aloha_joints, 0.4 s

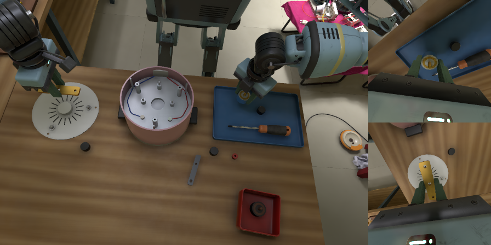R joints 127 70 -107 120 -87 85 -42, 411 -342 178, 0 0 -100, 100 2 0, 23. L joints 108 48 -110 137 71 -77 48, 315 183 70, 1 0 -100, 69 72 0, 39. Torso joints 446. Base. Camera 718 -31 730, -40 4 -92, -7 100 7
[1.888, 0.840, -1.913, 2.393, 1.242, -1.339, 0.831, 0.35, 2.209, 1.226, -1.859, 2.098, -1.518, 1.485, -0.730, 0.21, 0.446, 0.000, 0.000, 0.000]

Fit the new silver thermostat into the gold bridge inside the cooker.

[2.049, 0.816, -1.759, 2.432, 1.519, -1.444, 0.846, 0.30, 2.210, 1.226, -1.858, 2.097, -1.517, 1.486, -0.731, 0.16, 0.446, 0.000, 0.000, 0.000]
